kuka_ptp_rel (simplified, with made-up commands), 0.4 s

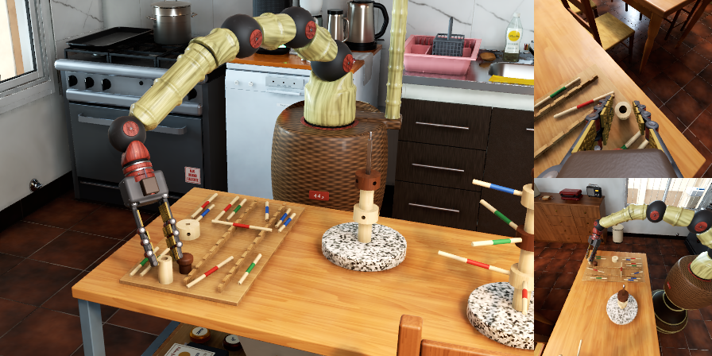R joints 26 56 21 41 41 57 -94, 864 -234 76, 40 42 -82, 73 -68 0, 40. Torso joints 180. Base. Camera 2093 287 795, -90 -21 -38, -23 97 0

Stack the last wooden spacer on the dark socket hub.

PTP_REL {A1 0.01, A2 1.08, A3 0.08, A4 -0.55, A5 0.24, A6 -0.36, A7 -0.44}
